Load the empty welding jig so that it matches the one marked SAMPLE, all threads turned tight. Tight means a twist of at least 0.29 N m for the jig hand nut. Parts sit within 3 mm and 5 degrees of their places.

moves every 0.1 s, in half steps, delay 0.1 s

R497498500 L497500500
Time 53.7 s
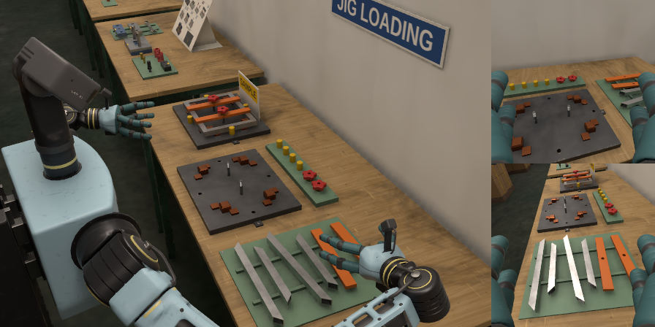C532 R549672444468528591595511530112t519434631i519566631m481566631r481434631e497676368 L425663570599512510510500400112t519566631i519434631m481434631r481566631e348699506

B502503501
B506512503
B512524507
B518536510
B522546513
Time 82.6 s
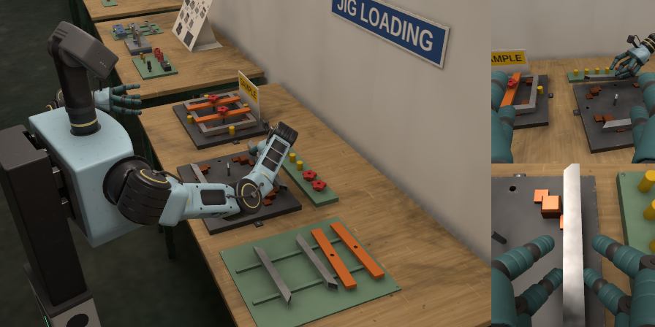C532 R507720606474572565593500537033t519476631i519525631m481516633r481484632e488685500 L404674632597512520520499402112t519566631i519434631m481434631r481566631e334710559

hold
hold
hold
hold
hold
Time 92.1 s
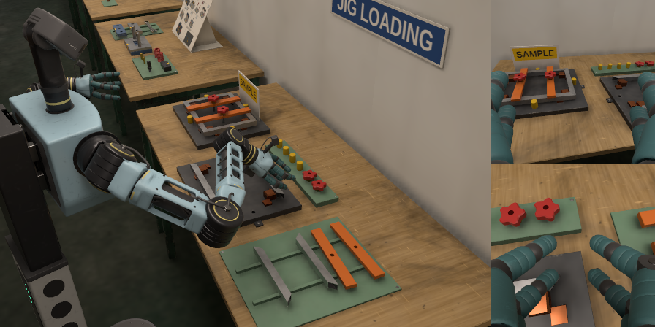C532 R522711560573567513516501401029t519478631i519523631m481522632r481477632e478683478 L380674662597512520520499402112t519566631i519434631m481434631r481566631e311710589

R510504353497576500500e512438459
R501502351497576500500e507442458
R494502351497576500500e501452460
R484504354497576500500e498458462
R476504357497578500500e492470461
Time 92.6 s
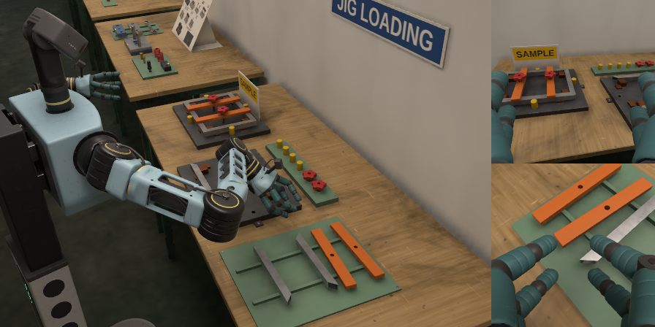C532 R523713527569566472461501408029t519478631i519523631m481522632r481477632e480670467 L380674662597512520520499402112t519566631i519434631m481434631r481566631e311710589

R468504360494578499500e491470464
R463504364494578499500e494450467
R458506373496576501500e496440474
R457512386496572501500e495442476
R464526413497556502500e495470486
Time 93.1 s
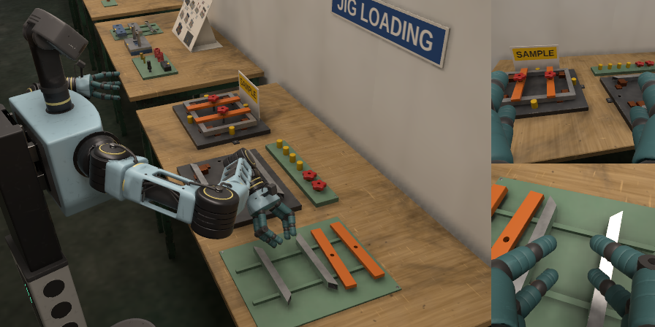C532 R515714497544565438418501443029t519478631i519523631m481522632r481477632e478660459 L380674662597512520520499402112t519566631i519434631m481434631r481566631e311710590

R474536440498540501500e497488492
R485540469498522501500e500504500
R493532487
R498520497
R497508500
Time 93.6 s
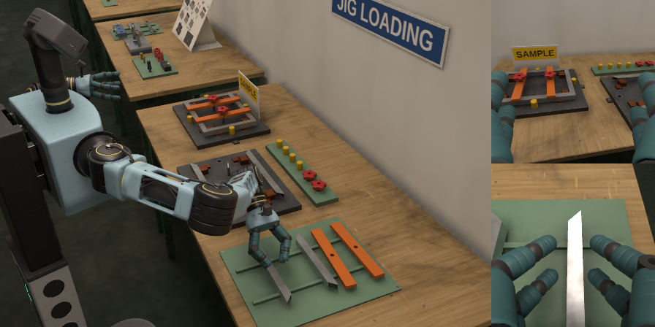C532 R510722486528564429407500463029t519478631i519523631m481522632r481477632e477657457 L381674662597512520520499402112t519566631i519434631m481434631r481566631e311710590

hold
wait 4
R498500501
hold
hold
hold
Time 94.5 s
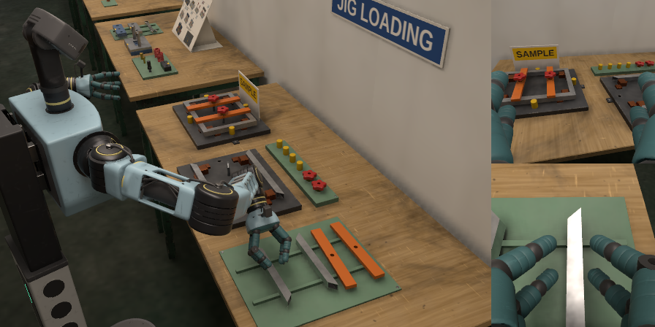C532 R510723487528564429407500463029t519478631i519523631m481522632r481477632e478658457 L380674662597512520520499402112t519566631i519434631m481434631r481566631e311710589

R499506498
R499514498
R497524500
R496528498500502500500
R496526498
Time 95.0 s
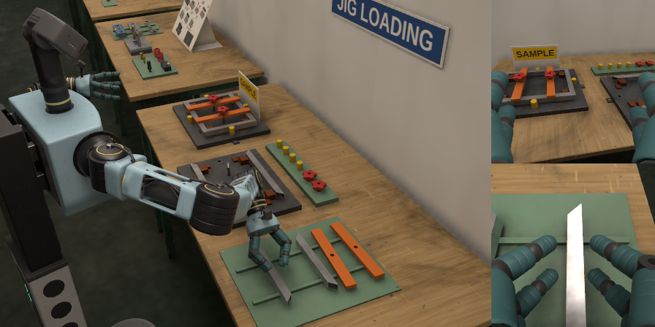C532 R510726487528564429407500464029t519478631i519523631m481522632r481477632e478658458 L380674662597512520520499402112t519566631i519434631m481434631r481566631e311710589

R499522498
R499518498
R499514498
hold
R497502500
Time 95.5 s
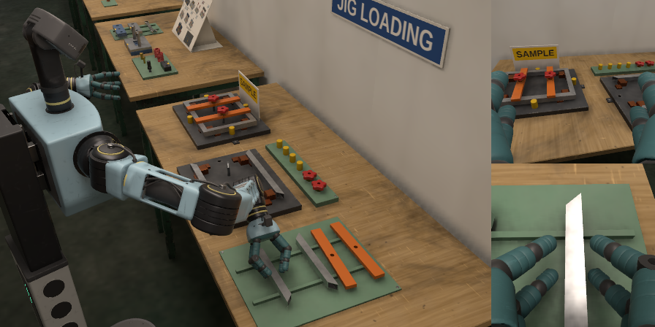C532 R510730487527564428407500464029t519478631i519523631m481522632r481477632e479660460 L380674662597512520520499402112t519566631i519434631m481434631r481566631e311710589

R497500500
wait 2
Rm500491499r500507500
Rr500509500
Rm500491499r500509499
Rm500492499r500509498
Rm500492499r500511497
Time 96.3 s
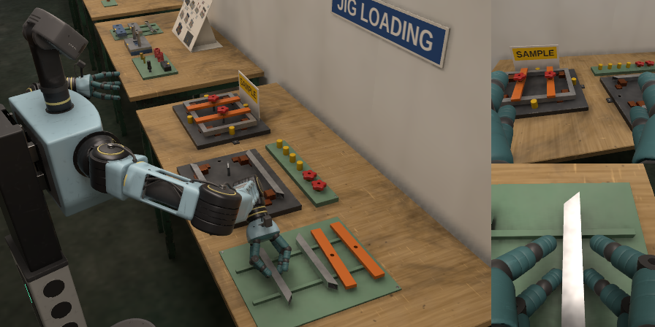C532 R510730487527564428407500464029t519478631i519523631m481516631r481483632e479660460 L380674662597512520520499402112t519566631i519434631m481434631r481566631e311710589

Rm500491499
Rm500491498
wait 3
R499488498
R499474498
R499446498
R500424500500498500500
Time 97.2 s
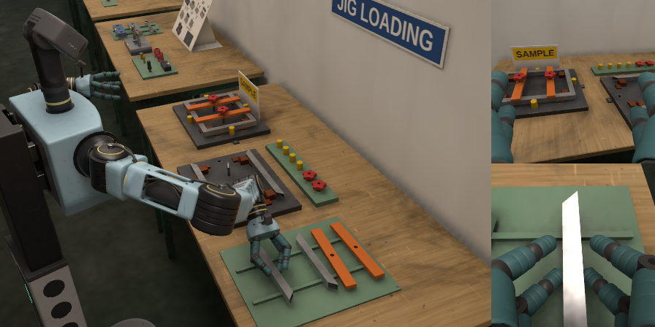C532 R510728487527564428407500464029t519478631i519523631m481516633r481484632e478660459 L381674662597512520520499402112t519566631i519434631m481434631r481566631e311710589

R507412510500490500500e495470486
R518416524500482500500e502462496
R535436551500466500500e512468516
R549460575499450498500e515474531
R553482597499434498500
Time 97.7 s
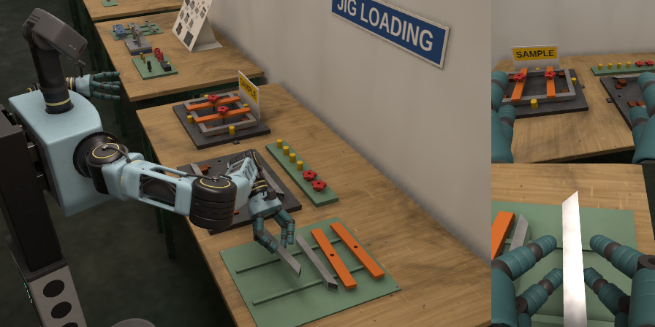C532 R514711492537565433413500451029t519478631i519523631m481516633r481484632e478653457 L380674661597512520520500402112t519566631i519434631m481434631r481566631e311710589

R548492611499426498500
R532498620500422500500
R516498624502422499500
R495498627502422499500
R476498628502422499500
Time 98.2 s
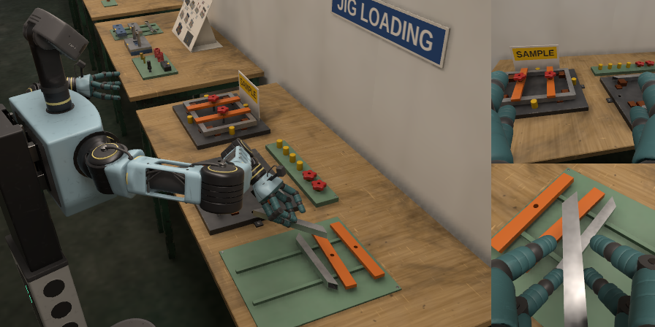C532 R524710518567564462451499413029t519478631i519523631m481516633r481484632e482651466 L381674662597512520520499402112t519566631i519434631m481434631r481566631e311710589

R454500627503422500500
R436500623503422500500e507494527
R417500614501424502500e506494525
R406502605500428500500e508492529
R406510588501438502500
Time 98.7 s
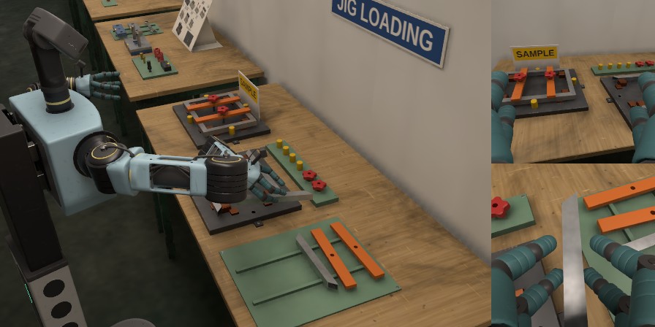C532 R513710546576564505507499400029t519478631i519523631m481516633r481484632e484650472 L380674662597512520520499402112t519566631i519434631m481434631r481566631e311710589

R415520571503450500500
R438542544501466502500
R463554524501480502500
R483552510
R491540501
